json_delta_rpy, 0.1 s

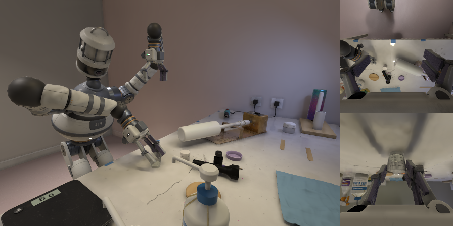R 551 -41 43, 72 13 -69, -17 98 0, 46. L 374 160 309, 0 0 -100, 0 100 0, 120. Camera 915 -441 337, -58 78 -23, 80 60 1

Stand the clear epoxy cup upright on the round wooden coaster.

{"right": {"position": {"x": 7.2, "y": -0.8, "z": 7.5}}}
